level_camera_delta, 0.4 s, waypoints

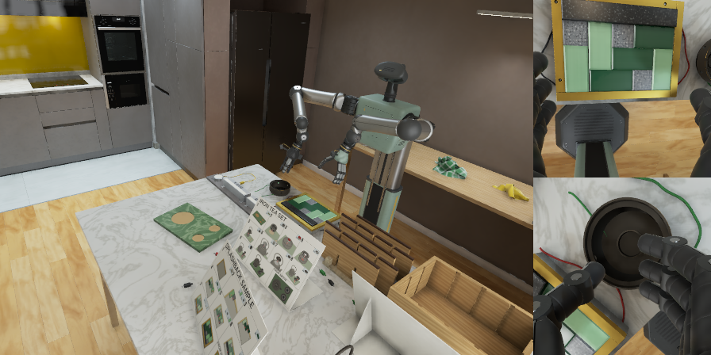R 175 933 1853, -38 91 -16, 19 24 95, 29, tips 0 -24 145, 23 22 146, 0 22 146, -23 22 146. L 386 808 1590, -41 91 -7, -55 -19 81, 120, tips 0 70 145, 23 -68 147, 0 -68 146, -23 -68 146. Base. Camera 1080, 3 47 88, 100 -7 0

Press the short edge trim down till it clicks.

done
